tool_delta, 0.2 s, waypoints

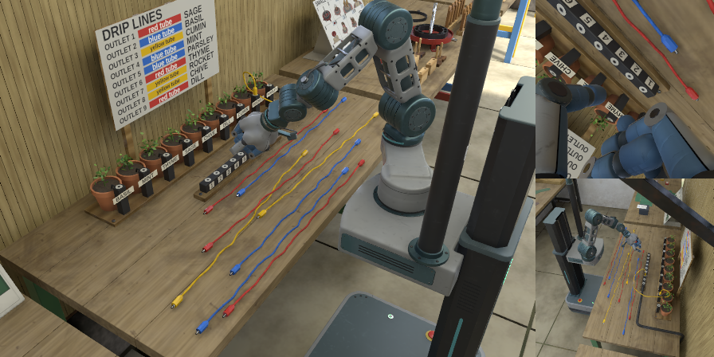R -94 757 1210, -58 73 36, -54 -1 -84, 23, tips 0 -41 157, -17 0 123, 0 1 149, 22 0 94. Base. Camera 916, -1 58 82, 100 1 0

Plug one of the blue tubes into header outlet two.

R544523518500504500501i494500491m500500500r501500504 B500500500
